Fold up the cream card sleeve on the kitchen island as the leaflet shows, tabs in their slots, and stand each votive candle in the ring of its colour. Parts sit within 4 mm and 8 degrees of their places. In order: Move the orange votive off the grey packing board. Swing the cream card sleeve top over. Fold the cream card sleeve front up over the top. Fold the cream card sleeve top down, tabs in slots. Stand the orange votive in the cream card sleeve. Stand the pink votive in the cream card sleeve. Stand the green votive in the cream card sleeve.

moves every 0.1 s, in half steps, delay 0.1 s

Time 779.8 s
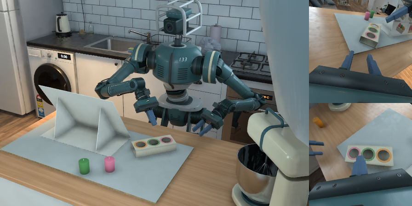C525 R499689590539570441418498443000e429681668 L553704593425544450443498582044e645697671

R477478570482512485500 L609492463504470495507
R484484551487508489500 L608492460505468493500
R490490533492506493500 L607492458505468491507
R495496515 L605494451505468491500
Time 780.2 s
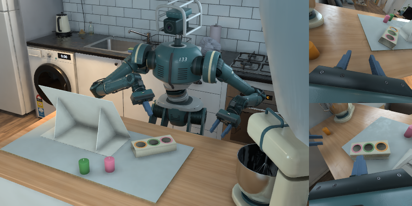C525 R494685604540558429413500451000e419686683 L576701585440548436426498567058e648694681

R499500504498500499500 L601494445506468494507e507488492
L596494439506468494500
L587494442506472494504
L573494450506476494500
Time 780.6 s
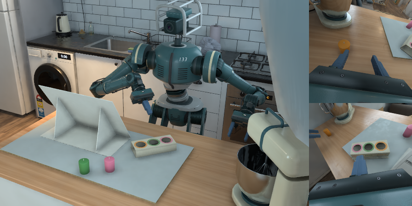C525 R494685605540557428413500451000e418687685 L597700573459554427413499549072e649692680

L554496462504480495500
L529498479
hold
L502500501
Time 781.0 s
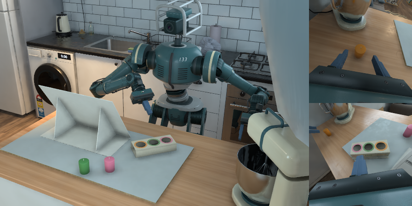C525 R494685605540557428413500451000e418687685 L606699566468557424408500539072e650690675

hold
L498504499502500501497
L495512492
L492520482500498500494
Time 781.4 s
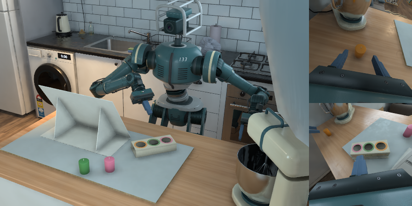C525 R494685605540557428413500451000e418687685 L606699566468558425408499539069e650690675

L488528474
L484532469500500500494
L484528467
L487522470500500500496e500492470
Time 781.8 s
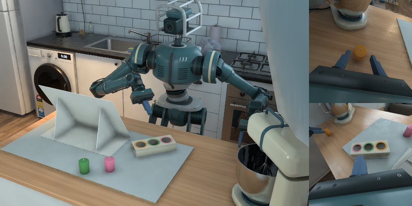C525 R494685605540557428413500451000e418687685 L603706560468558425408499538060e650689670

L490514475
L492508482
L497504490
hold
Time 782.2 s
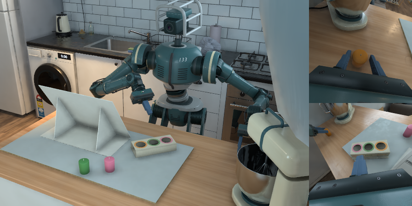C525 R494685605540557428413500451000e418687685 L601708555468558425408499538056e649688664

hold
hold
L500500500500500500477
hold
hold
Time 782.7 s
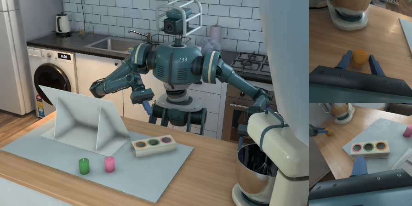C525 R494685605540557428413500451000e418687685 L601708555468558425408499538048e649688664

hold
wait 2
L500492500
L498476499
L496456501
